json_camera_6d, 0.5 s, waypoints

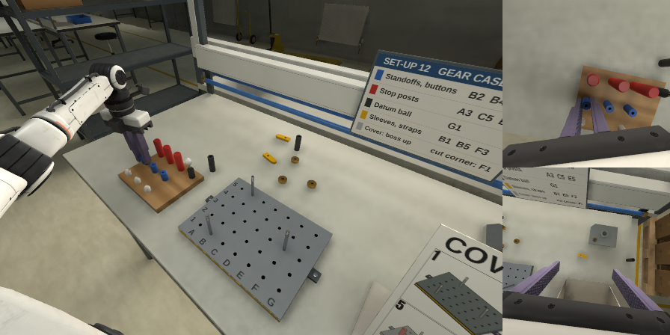R 445 51 229, 19 55 81, 77 43 -47, 128. L -351 -31 712, 0 74 67, 94 22 -25, 19. Base. Camera 501, 0 -74 -67
{"right": {"position": [0.445, 0.051, 0.229], "rotation": [0.607, -0.715, 0.347, 0.772, 0.426, -0.473], "gripper": 0.128}, "left": {"position": [-0.351, -0.031, 0.712], "rotation": [0.335, -0.632, 0.699, 0.942, 0.224, -0.249], "gripper": 0.019}, "base": [0.000, 0.000, 0.000]}

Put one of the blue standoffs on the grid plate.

{"right": {"position": [0.446, 0.051, 0.229], "rotation": [0.607, -0.715, 0.347, 0.772, 0.426, -0.473], "gripper": 0.128}, "left": {"position": [-0.297, -0.081, 0.630], "rotation": [0.335, -0.632, 0.699, 0.942, 0.224, -0.249], "gripper": 0.000}, "base": [0.000, 0.000, 0.000]}
